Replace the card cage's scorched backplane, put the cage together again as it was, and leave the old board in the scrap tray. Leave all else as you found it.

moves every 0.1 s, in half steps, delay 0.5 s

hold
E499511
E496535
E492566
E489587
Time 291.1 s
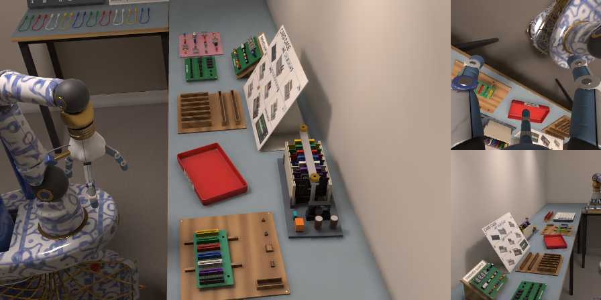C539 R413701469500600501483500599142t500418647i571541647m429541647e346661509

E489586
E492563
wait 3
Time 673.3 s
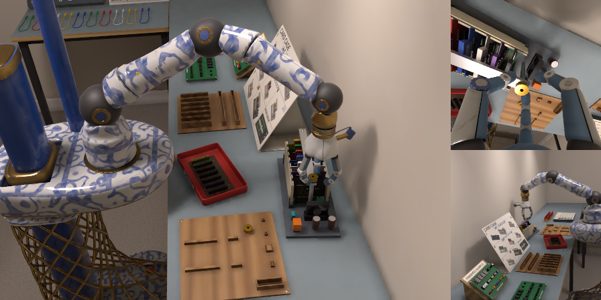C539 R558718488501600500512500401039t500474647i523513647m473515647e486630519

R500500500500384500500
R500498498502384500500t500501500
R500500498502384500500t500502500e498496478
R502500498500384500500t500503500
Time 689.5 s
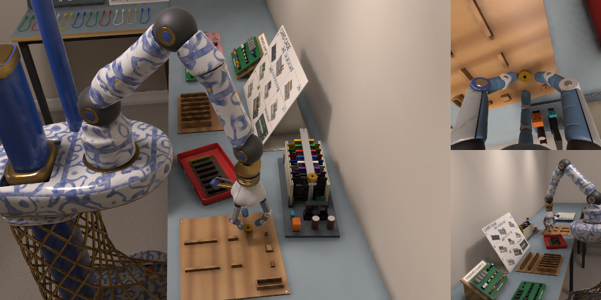C539 R510745471500600500572500570036t500474647i522513647m477513646e473614491

Rt500504498i495497497m504497498
Rt500506497i493495496m505496497
Rt500506497i492495496m506496497
R500496500t500507497i491494496m508496496
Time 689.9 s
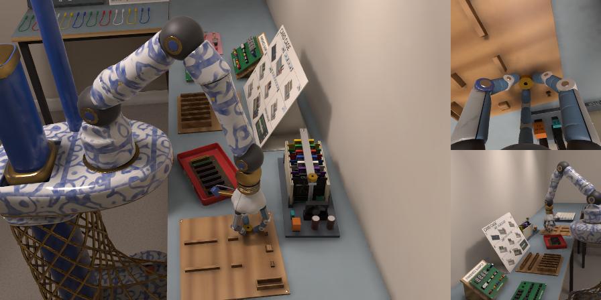C539 R510749471500600500572500570025t500480647i518510647m482511646e474616490

R500476500t500508496i491494495m509495495
R502454500500498500500
R505440508500484500500m508495496
R511438517500470500500
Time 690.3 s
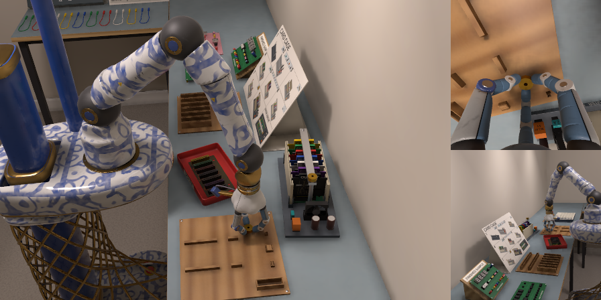C539 R510749471500600500572500570021t500482646i516510646m484509646e474616490

R518442528500462500500i490493495
R523450536500460500500t500510496i489492494m510494495
R526456542500460500500t500511495i487491493m511493494
R528458547500462500500i486491492m512492493
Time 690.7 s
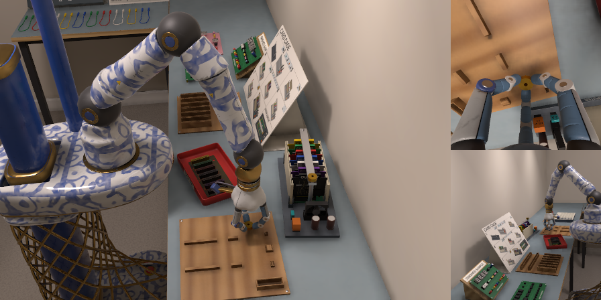C539 R510743471500600500571500571020t500482646i516510646m485509645e470611492

R530462549502462502500
R532464551502462500500t500508497i491494496m507495497
R533468553500460500500e498496524
R533468555500462500500
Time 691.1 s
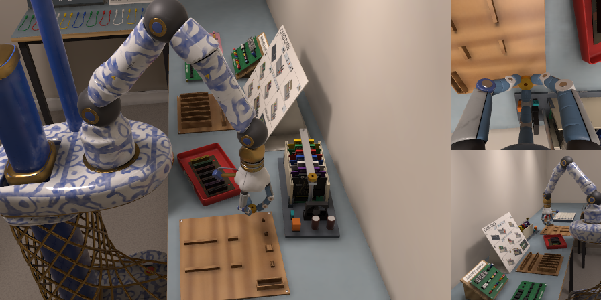C539 R514731477501600500549500587020t500482646i516509646m485509645e465606496

R533470555500462500500
R533472553500462500500
R535474555500460500500
R535474557500460500500
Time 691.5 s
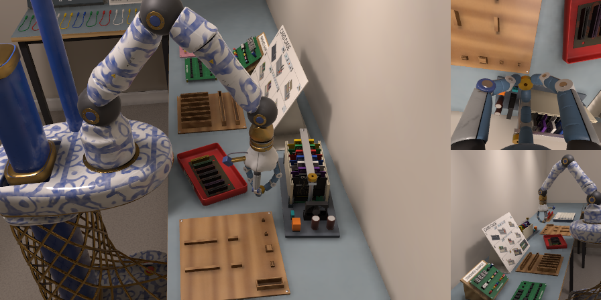C539 R520723487500600500523500597020t500482646i516509646m485509645e464604500

R535476557502462500500
R533478557502462500500
R535480557502462500500
R535480557500462498500
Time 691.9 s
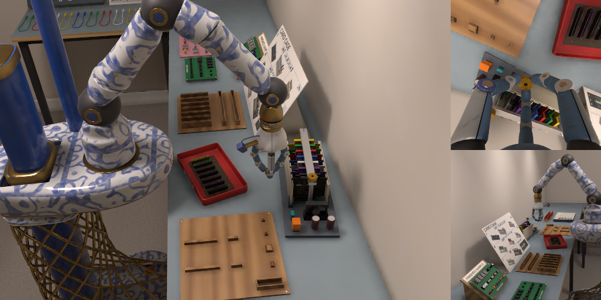C539 R528717499500600499495501600020t500482646i516509646m484509646e465604504

R533482555500462498500i491493495
R533484555500462500500
R533486555500460500500
R533488555500460500500
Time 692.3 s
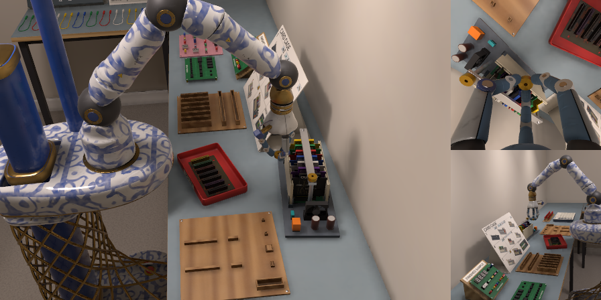C539 R535712511499600500467500595020t500482646i516509646m484509646e467607506

R531490553502462500500
R532492551502462500500
R532496549500462498500
R530500549500462498500
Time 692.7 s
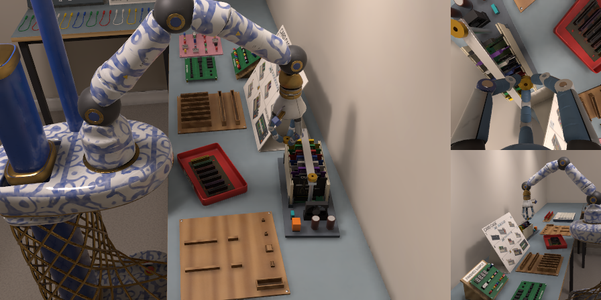C539 R542709523500600499442500582020t500482646i516509646m484509646e472610509

R526504544500462498500
R523508540502460500500
R519518532502462500500
R514526523500464500500t500509496i491492495m508494496
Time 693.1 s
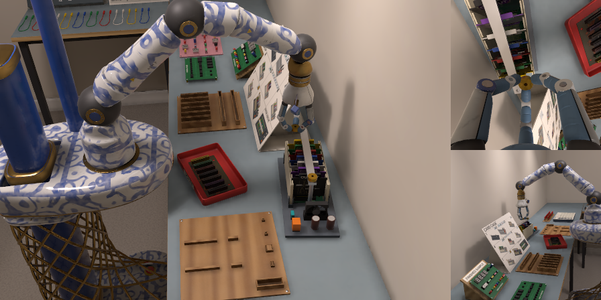C539 R549707533499600500422500562020t500482646i516509646m485509646e477616513

R509526513500478498500t500510495i489491494m510493495
R502520504500492498500t500508496i492493495m507495496
R500510500
hold
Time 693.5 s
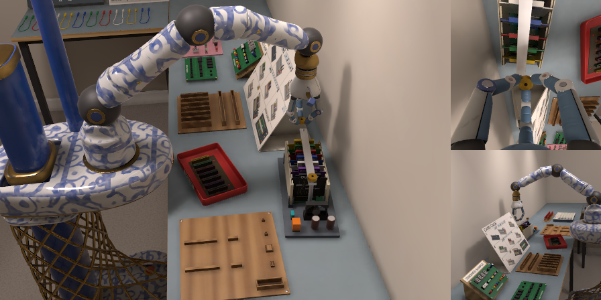C539 R554708543499600500407499538020t500482646i516509646m484509646e482623516

R500500500
hold
R498500500
R500508500
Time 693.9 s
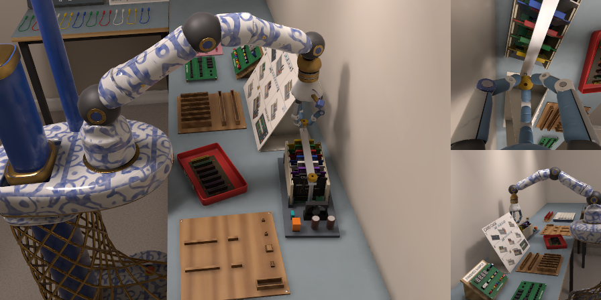C539 R555713545500600500403500525020t500482646i516509646m485509645e484625516

R500516500
R500518498
R498514498
R500508500
hold
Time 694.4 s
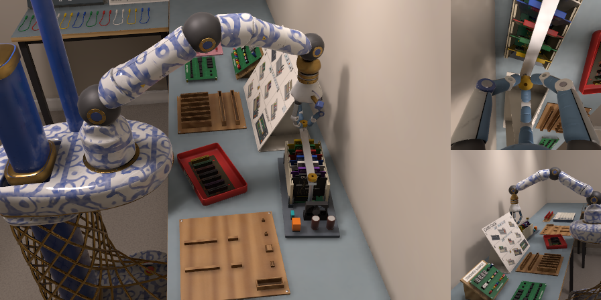C539 R555714545500600500403500525020t500482646i516509646m485509645e484626516

Rt500510496i490493495m508494496
Rt500511495i488492494m510493495
Rt500513494i487491493m511492494
R498500500500508500500
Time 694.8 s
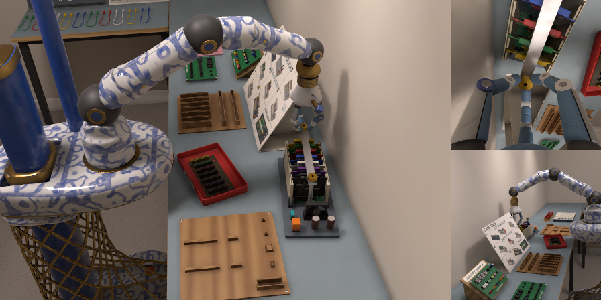C539 R556717545500600500403500525020t500482646i516508645m485509645e485627516

R498502500500522500500
R498502500500556500500
R498502500500590502500
R500502498500610502500
R498502498500614500500
R498502498500614500500
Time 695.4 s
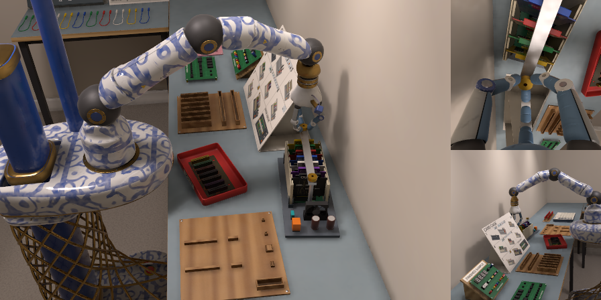C539 R556717545500600500404500529019t500482646i515508645m485509645e485626517

R498502498500616502500
R498502498500616502500
R498502498500614500500e493498532
R498502498498614500500
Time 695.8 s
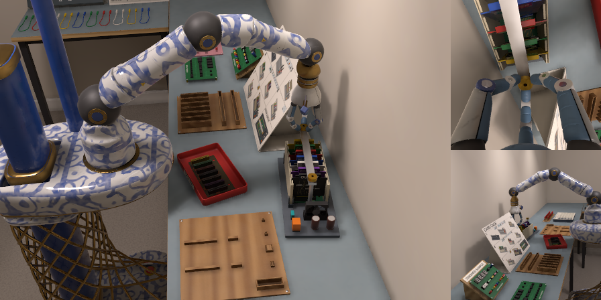C539 R556717545500600500440500580019t500482646i515508645m485509645e484626521

R498502498498614500500
R498502498500614500500
R498502498500614500500
R498502498500614502500
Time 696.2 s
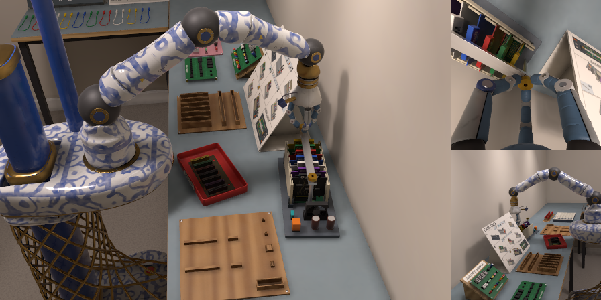C539 R556717545500600500518500598019t500483646i515509645m484509645e482625526

R498502498500608502500
R498502498500570500500
hold
hold
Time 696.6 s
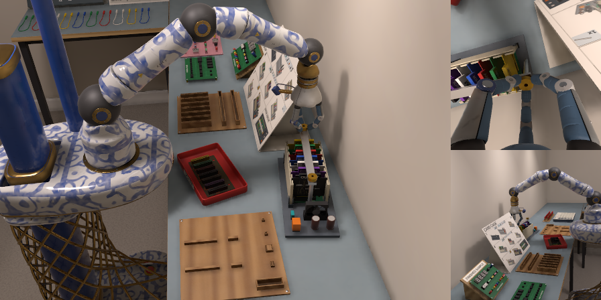C539 R556717545501600500584499554019t500483645i516509646m485510645e481625532

Rt500511495i486490492m510489494
R500500500500500500500
hold
hold
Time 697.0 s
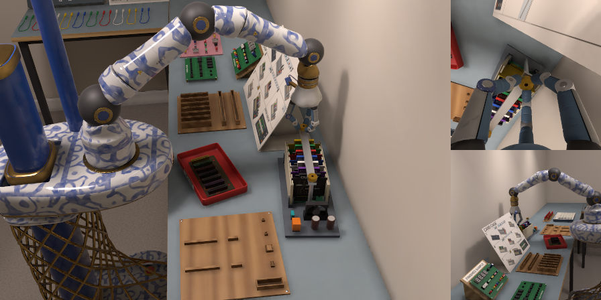C539 R556717545500600500600500496019t500483645i516509646m485510645e480626535

hold
R500500500
hold
hold
